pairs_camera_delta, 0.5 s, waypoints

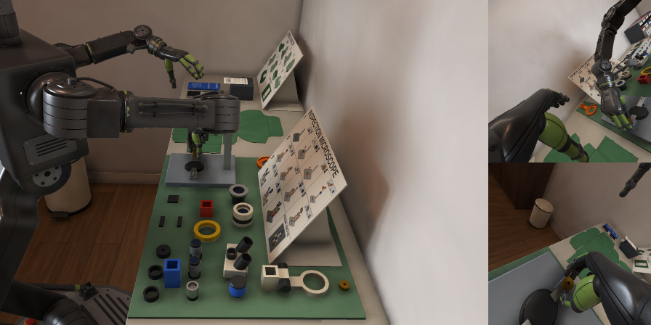R -169 -38 1380, -6 84 54, -42 -51 75, 31, tips 13 23 125, 24 69 126, 6 69 126, -10 40 65, -21 39 59. L -208 -290 1395, 39 88 28, -79 17 58, 96, tips 15 12 123, 21 -106 124, 4 -106 125, -13 -107 122, -28 -104 102. Base. Camera 778, 6 -84 -54

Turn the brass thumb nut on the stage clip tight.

R: position x=+0 y=-1 z=+1 rotation rx=+0.3 ry=+0.9 rz=+0.7 grip=-23 thumb thumb_x=+2 thumb_y=+7 thumb_z=+0 index index_x=-1 index_y=-7 index_z=+0 middle middle_x=+0 middle_y=-6 middle_z=-1 ring ring_x=+0 ring_y=+0 ring_z=+1 little little_x=+0 little_y=+0 little_z=+1 | L: position x=+0 y=+0 z=+0 | base forward=+0 left=+0 turn_left=+0.0
